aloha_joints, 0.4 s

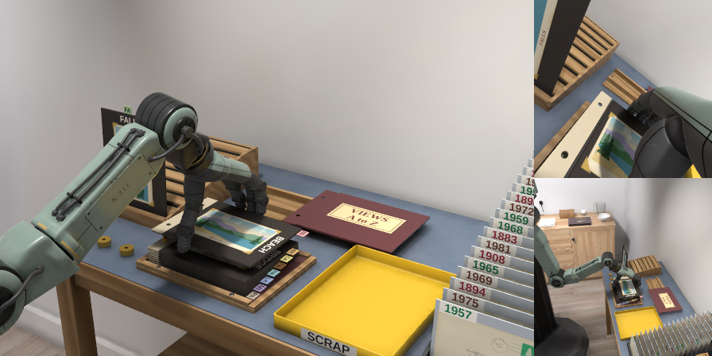R joints -34 9 112 7 -84 -10, 492 338 62, 1 1 -100, 69 72 1, 115, tips 20 -26 140, 27 138 142, 5 138 144, -16 137 139. Torso joints 625. Base. Camera 394 -822 666, 14 90 -41, 99 -17 -2
[-0.601, 0.157, 1.961, 0.129, -1.472, -0.173, 1.00, 0.020, -0.026, 0.140, 0.027, 0.138, 0.142, 0.005, 0.138, 0.144, -0.016, 0.137, 0.139, 0.625, 0.000, 0.000, 0.000]

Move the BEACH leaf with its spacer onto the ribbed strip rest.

[-0.657, 0.344, 1.694, 0.084, -1.378, -0.142, 1.00, 0.017, -0.022, 0.141, 0.027, 0.129, 0.146, 0.005, 0.132, 0.146, -0.016, 0.134, 0.140, 0.625, 0.000, 0.000, 0.000]
